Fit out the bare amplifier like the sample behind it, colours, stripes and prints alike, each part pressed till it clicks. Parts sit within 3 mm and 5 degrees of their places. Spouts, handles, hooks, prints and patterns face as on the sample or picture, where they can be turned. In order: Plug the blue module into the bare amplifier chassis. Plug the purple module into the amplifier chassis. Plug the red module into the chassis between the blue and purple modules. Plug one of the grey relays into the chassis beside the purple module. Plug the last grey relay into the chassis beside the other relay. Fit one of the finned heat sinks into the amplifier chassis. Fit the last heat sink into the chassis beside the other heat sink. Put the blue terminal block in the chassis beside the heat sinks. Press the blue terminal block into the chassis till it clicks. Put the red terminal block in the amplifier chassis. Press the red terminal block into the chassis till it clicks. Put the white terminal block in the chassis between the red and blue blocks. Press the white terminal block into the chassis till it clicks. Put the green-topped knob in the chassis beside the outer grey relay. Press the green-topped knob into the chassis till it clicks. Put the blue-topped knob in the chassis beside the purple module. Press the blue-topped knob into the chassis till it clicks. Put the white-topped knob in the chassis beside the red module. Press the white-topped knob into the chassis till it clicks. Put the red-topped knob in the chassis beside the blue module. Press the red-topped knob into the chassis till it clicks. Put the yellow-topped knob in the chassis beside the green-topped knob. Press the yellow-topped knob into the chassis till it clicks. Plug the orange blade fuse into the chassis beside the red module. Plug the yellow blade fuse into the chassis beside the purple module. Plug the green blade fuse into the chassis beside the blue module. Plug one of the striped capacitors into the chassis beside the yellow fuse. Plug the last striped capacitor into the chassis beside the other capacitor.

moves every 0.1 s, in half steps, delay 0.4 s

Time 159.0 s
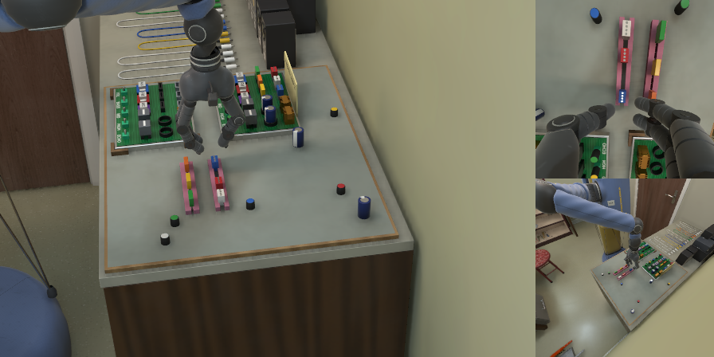C535 R469751647499600500401499484029t500473677i515525678m485525678e418625560

R498498502
R498504502
R498512502
R498518502502500498500
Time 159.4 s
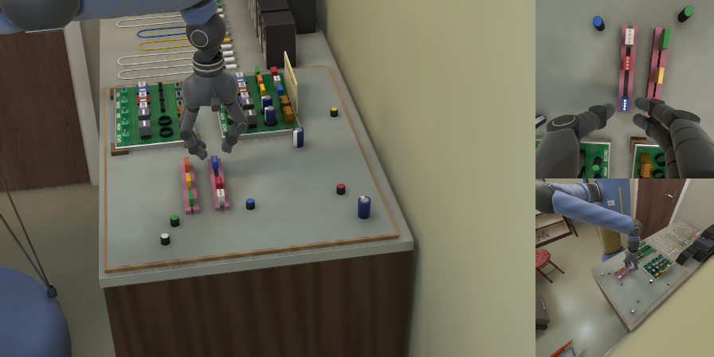C535 R470752645500600500401500484029t500473677i515525678m485525678e418625559

R498522502
R498522500
R498516500
R498508502
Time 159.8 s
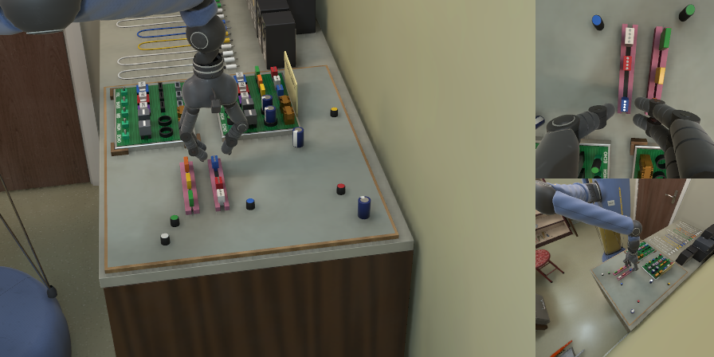C535 R470754645500600499401500484029t500473677i515525678m485525678e418626559

hold
hold
hold
Rt500506500i500495500m500495500
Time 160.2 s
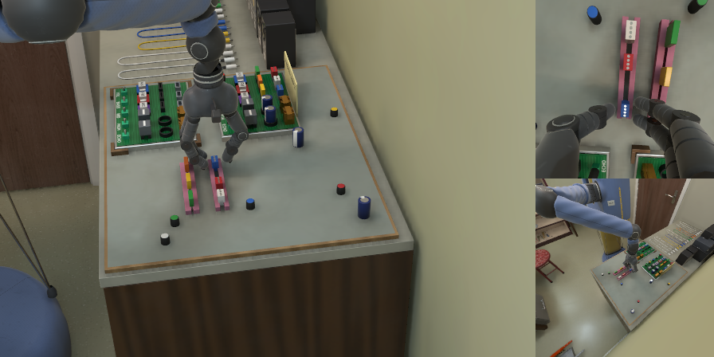C535 R470759645500600500401500484029t500473677i515525678m485525678e419630559

hold
Rt500506500i500495500m500495500
Rt500506500i500495500m500495500
Rt500506500i500495500m500495500
Rt500506500i500495500m500495500
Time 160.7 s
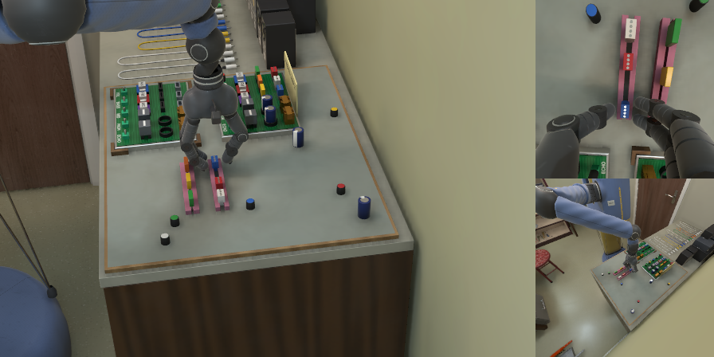C535 R470759645501600500401501484028t500474677i515524678m485524678e419630559

Rt500506500i500495500m500494500
Rt500502499i500499499m500498499
Rt500505497i500497498m500496498
Rt500508496i500494497m500494497
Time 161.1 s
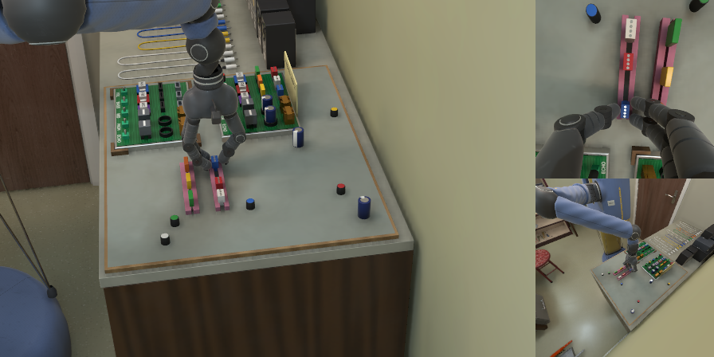C535 R470759645501600500401501484013t500482677i515518678m485518678e419630559

R498492502t500509496
R498482502
R498464506
R495442512
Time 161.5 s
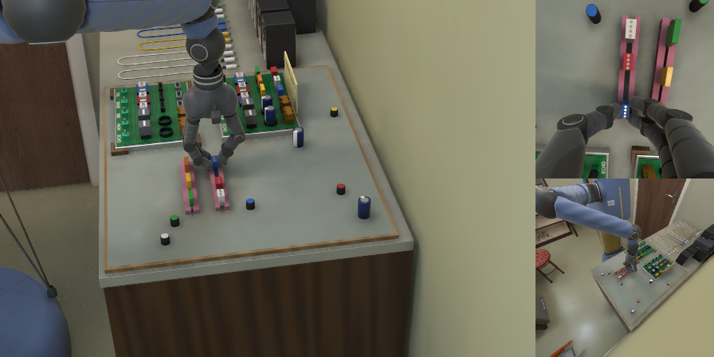C535 R470759645501600501401501484010t500484677i515517678m485516678e419630558

R486430531m500494498e497462520
R473436561500500502500e506462536
R465452586e519474555
R461476600498500502500e531490568
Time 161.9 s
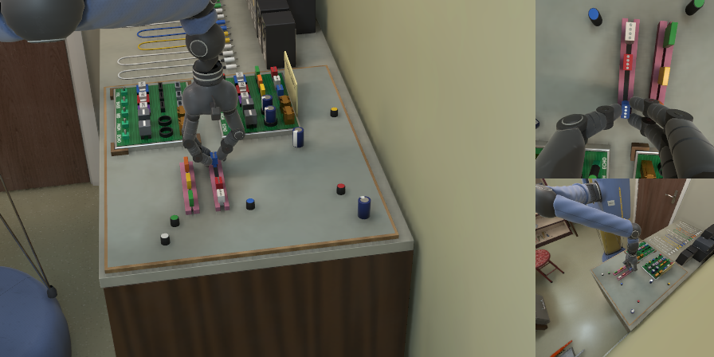C535 R470756645501600501401501484009t500485676i515516678m485516678e418628558

R456492608498500502500e536498576
R454498610e536504580
R454502608500502502500e534506582
R454510608e534514586
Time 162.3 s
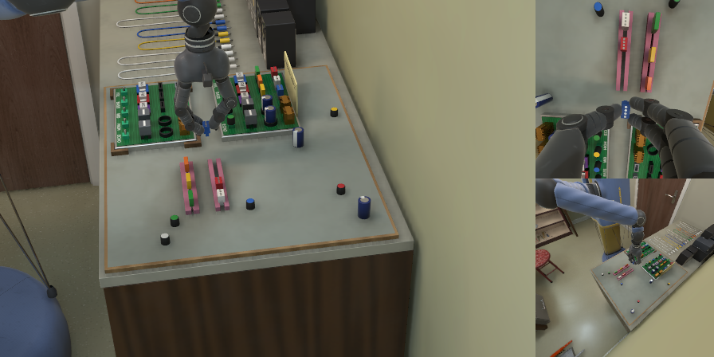C535 R465743657500600501401500484009t500485676i515516678m485516678e419620565

R457526602500500502500e534524584
R461542592e532534578
R472542569502500502500e525534559
R484528539
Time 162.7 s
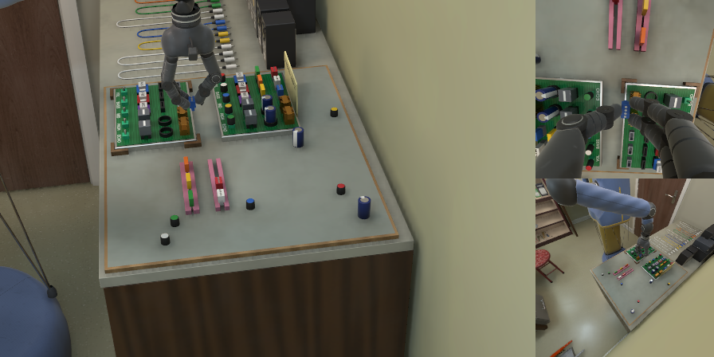C535 R455742680499600499401499484009t500485676i515516678m485516678e427619584

R489514517
hold
hold
hold
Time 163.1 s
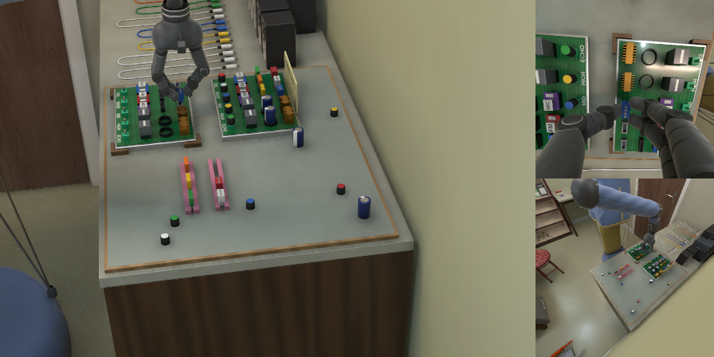C535 R448750700498600499401497485009t500485676i515516678m485516678e433624602

hold
R500500502500496500500
R498502502500494498500
R498504502
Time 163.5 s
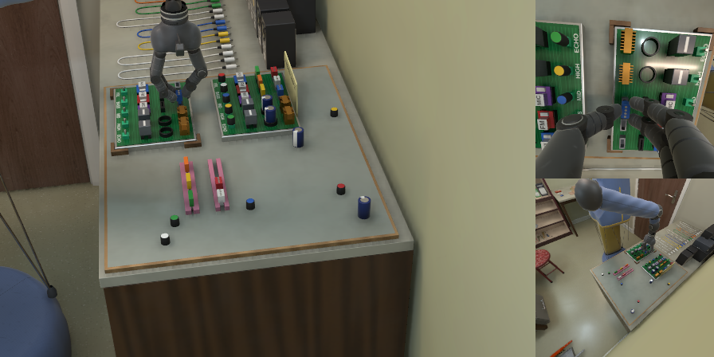C535 R446752702497600500401497485009t500485676i515516678m485516678e434626603

R498506502
R498508502
R498508502
R498504502
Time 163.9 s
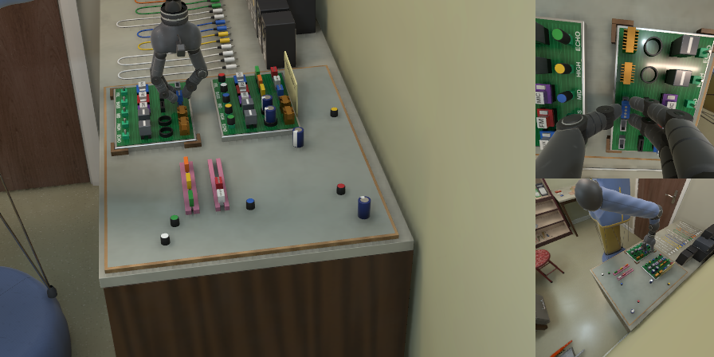C535 R446753702498600500402498482009t500485676i515516678m485516678e434626603

hold
hold
R498500502t500505498i500495499m500495498
Rt500502499i500498499m500498499
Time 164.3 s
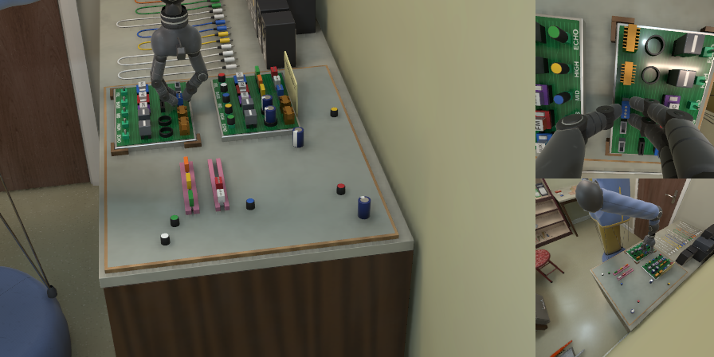C535 R446755702498600500402498482009t500485676i515517678m485516678e434627604

R498500502t500499500i500501500m500501500
Rt500498500i500502500m500502500
R498500502t500497500i500504500m500504500
Rt500496500i500505500m500505500
Rt500494500
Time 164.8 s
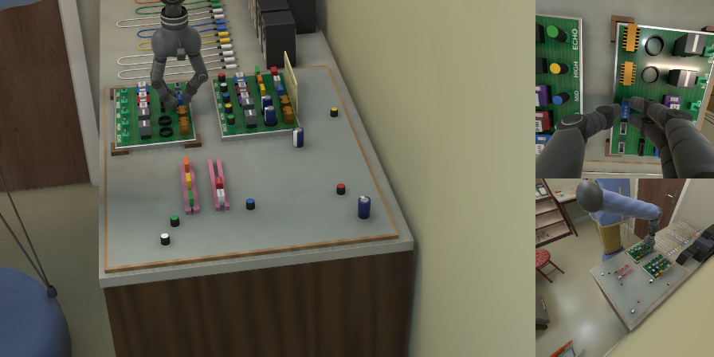C535 R446755702498600500402498482011t500484677i515517678m485517678e435627604

Ri500502500
hold
R498496502
R498486502
R498476502
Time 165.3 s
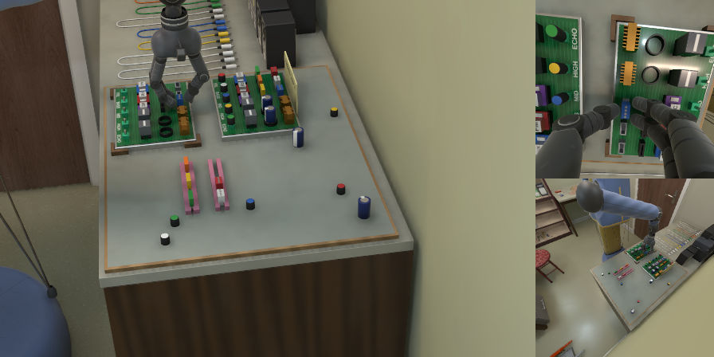C535 R446756702498600500402498482020t500479677i515522678m485521678e435628604

R490472499
R482474497500500498500
R472484497
R468496496500500498500
